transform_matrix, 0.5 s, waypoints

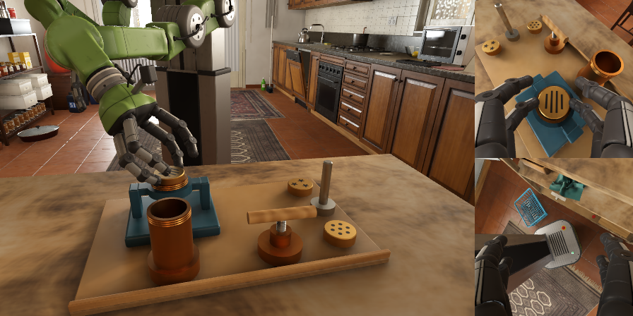R 266 -6 156, -18 43 -88, 89 -31 -33, 126, tips 18 -74 147, 18 74 147, -18 74 147, -18 -74 147. L 493 407 119, -4 70 -72, 100 6 0, 58, tips 18 37 147, 18 -37 146, -18 -29 146, -18 31 147. Base. Camera 849 721 328, -81 -44 -39, -48 88 0
right matrix: 0.412 0.893 -0.179 0.266 0.849 -0.305 0.431 -0.006 0.331 -0.330 -0.884 0.156; gripper: 0.126; thumb: 0.018 -0.074 0.147; index: 0.018 0.074 0.147; middle: -0.018 0.074 0.147; ring: -0.018 -0.074 0.147
left matrix: -0.040 0.998 -0.040 0.493 0.715 0.056 0.696 0.407 0.698 -0.001 -0.717 0.119; gripper: 0.058; thumb: 0.018 0.037 0.147; index: 0.018 -0.037 0.146; middle: -0.018 -0.029 0.146; ring: -0.018 0.031 0.147
base: 0.000 0.000 0.000

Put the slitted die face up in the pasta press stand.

right matrix: 0.412 0.893 -0.179 0.267 0.849 -0.306 0.431 -0.006 0.330 -0.330 -0.884 0.156
left matrix: -0.367 0.929 -0.050 0.503 0.714 0.315 0.625 0.415 0.597 0.194 -0.779 0.139; gripper: 0.057; middle: -0.018 -0.033 0.146; ring: -0.018 0.033 0.147
